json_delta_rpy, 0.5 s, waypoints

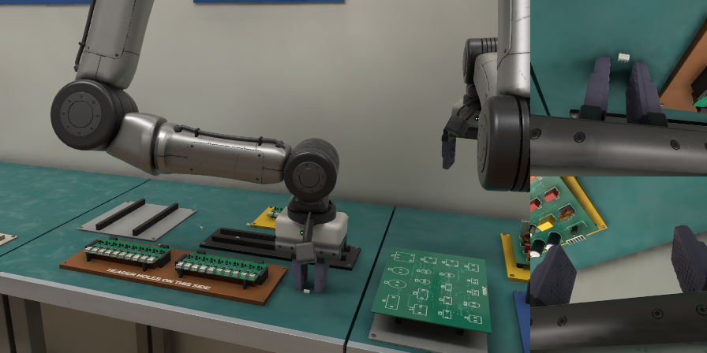R 215 -239 953, 13 -4 -99, 26 97 0, 94. L -19 -6 814, 6 0 -100, 2 100 0, 20. Base. Camera -724 -172 1186, 91 31 -28, 32 -95 0

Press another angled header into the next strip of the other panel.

{"right": {"position": {"x": -0.1, "y": 0.0, "z": 0.2}, "rotation": {"roll": 0.1, "pitch": 0.0, "yaw": 0.1}}, "left": {"position": {"x": -1.3, "y": -0.3, "z": 16.5}, "rotation": {"roll": 0.2, "pitch": -0.4, "yaw": -3.5}, "grip": 0.18}}
